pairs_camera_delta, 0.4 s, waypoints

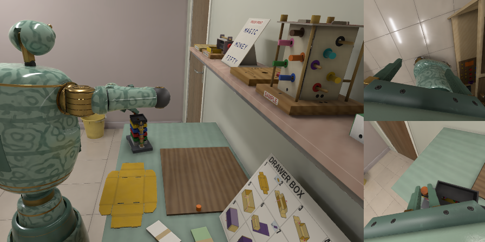R -259 -53 1382, 40 42 81, 80 28 -54, 17. L -656 158 1480, -4 92 39, 92 19 -34, 110. Base. Camera 1482, 4 -92 -40

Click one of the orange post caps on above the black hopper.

R: position x=-1 y=-1 z=+0 rotation rx=-0.3 ry=-0.2 rz=+0.2 grip=+10 | L: position x=+0 y=+0 z=+0 rotation rx=+0.1 ry=+0.0 rz=-0.1 | base forward=+0 left=+0 turn_left=+0.0
